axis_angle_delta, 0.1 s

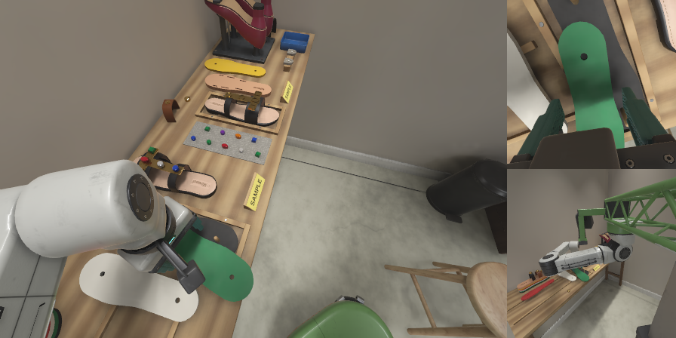R 618 260 57, 0 0 -100, 52 -86 0, 74. Base. Head -28 60. Camera 501 164 449, 44 -23 -87, -47 -88 0

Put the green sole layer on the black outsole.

position: 0.0 0.0 -1.2
base: 0.0 0.0 0.0
